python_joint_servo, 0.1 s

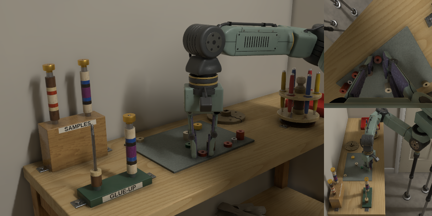R joints 71 100 -76 127 107 -95 122, 595 -38 27, 0 0 -100, 91 42 0, 25. Torso joints 602. Camera 314 702 374, 44 -85 -30, -89 -45 -2
arm.servo_j([1.237, 1.750, -1.330, 2.208, 1.859, -1.652, 2.137])
arm.gripper.move(0.025)
torso.move(0.602)

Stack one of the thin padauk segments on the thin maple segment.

arm.servo_j([1.237, 1.751, -1.327, 2.207, 1.861, -1.653, 2.137])
arm.gripper.move(0.000)
